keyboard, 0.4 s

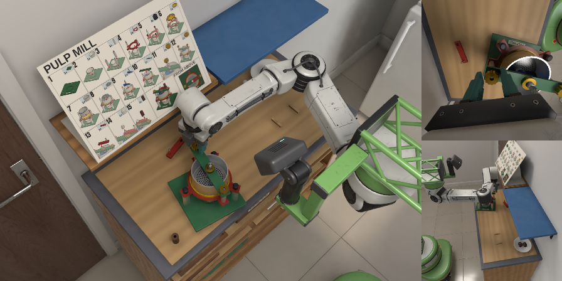R -43 1153 699, 0 100 1, 81 0 -58, 39. Base. Camera 1359, 0 85 53, 100 0 0

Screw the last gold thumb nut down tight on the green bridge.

> x37
